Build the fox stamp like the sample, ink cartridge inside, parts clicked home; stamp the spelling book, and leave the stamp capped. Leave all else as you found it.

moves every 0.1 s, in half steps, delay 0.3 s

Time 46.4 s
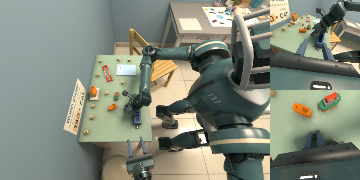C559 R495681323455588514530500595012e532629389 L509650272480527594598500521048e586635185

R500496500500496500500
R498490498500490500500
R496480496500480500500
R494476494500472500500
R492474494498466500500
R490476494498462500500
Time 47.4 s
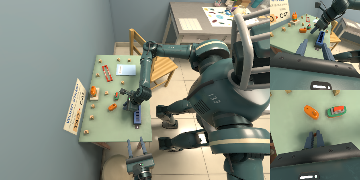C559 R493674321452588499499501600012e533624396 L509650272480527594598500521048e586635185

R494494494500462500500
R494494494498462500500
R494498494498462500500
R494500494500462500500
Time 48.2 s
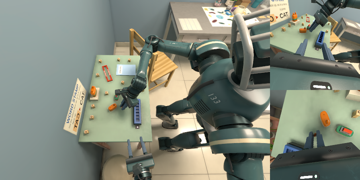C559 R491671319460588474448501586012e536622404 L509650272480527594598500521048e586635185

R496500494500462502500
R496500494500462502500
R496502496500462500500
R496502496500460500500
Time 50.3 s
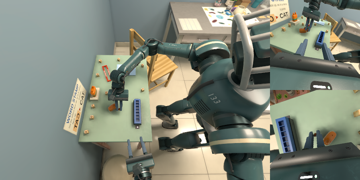C559 R485671316500587451400501502012e534625399 L509650272480527594598500521048e586635185

R466502509
R482506504
R494510502
R498510500
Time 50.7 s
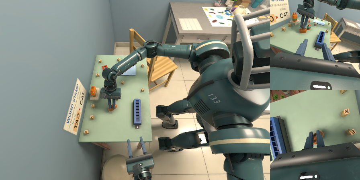C559 R475671318499587451400500502012e532625394 L509650272480527594598500521048e586635185

R500508500
R500506500
R500504500
hold
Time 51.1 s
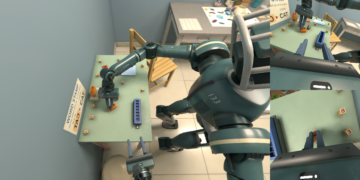C559 R472673319499587451400500502012e532625393 L509650272480527594598500521048e586635185

R500504500
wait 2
R500510500
R502516502502500500500
R502524502504500500500
R502532502
R502536502504500496500
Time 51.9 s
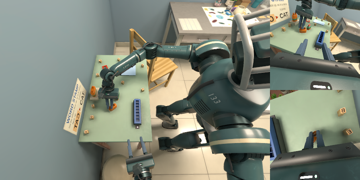C559 R472673319498587451400499502012e532626393 L509650272480527594598500521048e586635185

R502536502
R502536504 L496502500
R502536504506500498500
hold
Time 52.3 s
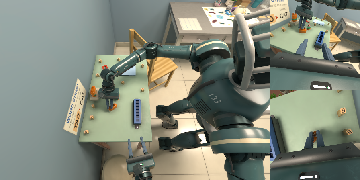C559 R472673319498587451400499502012e532626392 L509650272480527594598500521048e586635185

hold
R502518502504500498500
R500504502502500498510
R500500500500500498500
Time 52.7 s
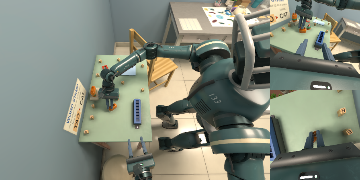C559 R472673319498587451400499502012e532626393 L509650272480527594598500521048e586635185

hold
hold
R500498500500502500500
R502496502500504500500
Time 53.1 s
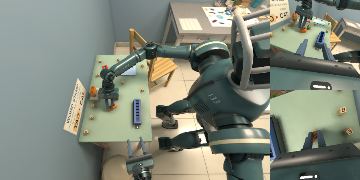C559 R472673319499587451400500502022e532626393 L509650272480527594598500521048e586635185

R502492504498508500500
R506488506496520500500
R510486508496530502523
R512488510494536502500
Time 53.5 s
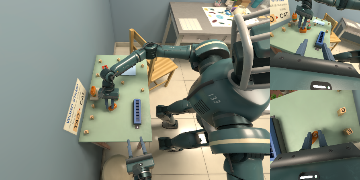C559 R473673319498587451400500505022e532625394 L509650272480527594598500521048e586635185

R512490510492538502500e517488546
R512494512492538502500e517488542
R512496512494538502500
R512498512494538502500
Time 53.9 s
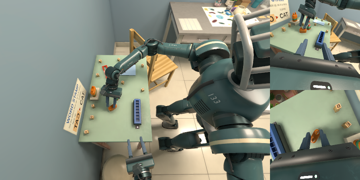C559 R475670321485585450404499527039e536624404 L509650272480527594598500520048e586635185

R512498512494538502500
R512498512494538502500
R512500512494538504500
R510500512494534504500
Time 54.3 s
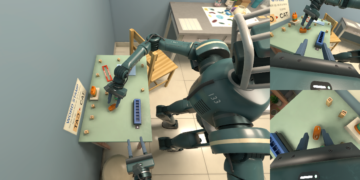C559 R477670323472583452413499550045e538623409 L509650272480527594598500521048e586635185

R510500510496528502500
R506500508498520502500
R504500504498510500500
R500500502500504500500
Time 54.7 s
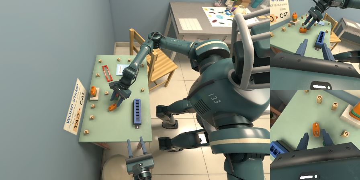C559 R480669326457580458430500571045e541623414 L509650272480527594598500521048e586635185

hold
hold
hold
R498506496
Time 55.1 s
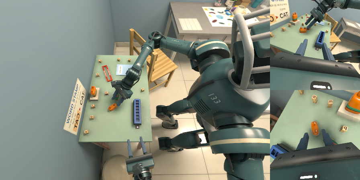C559 R480669327452579462437500578045e541623414 L509650272480527594598500521048e586635185

R492514492
R482528486500500498500
R474538481
R476540479
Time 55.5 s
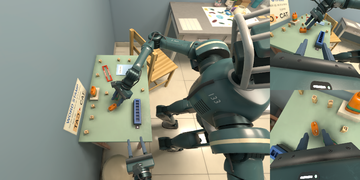C559 R480670326453579462437500578045e541624413 L509650272480527594598500521048e586635185

R482536484
R490524492
R496510498
hold
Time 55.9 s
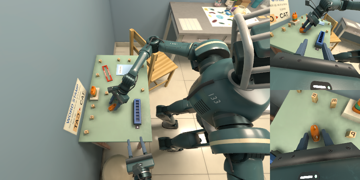C559 R475678322453580462437501578045e538628408 L509650272480527594598500521048e586635185

R500502500
hold
hold
R500498500500500500460
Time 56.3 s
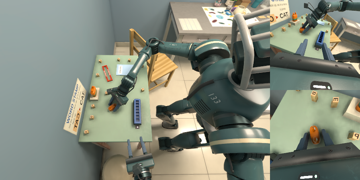C559 R474680322453580462437501578045e538629407 L509650272480527594598500521048e586635185

R500498500500500500460
R500500500500500500460
hold
hold
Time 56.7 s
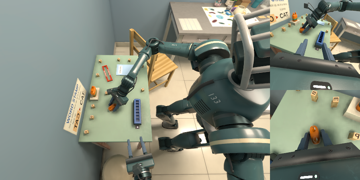C559 R474680322453580462437501578036e538629407 L509650272480527594598500521048e586635185

hold
R500498500
R502490502500498500500
R506480504500494500500
R514466510500484500500
R520456516500474500500
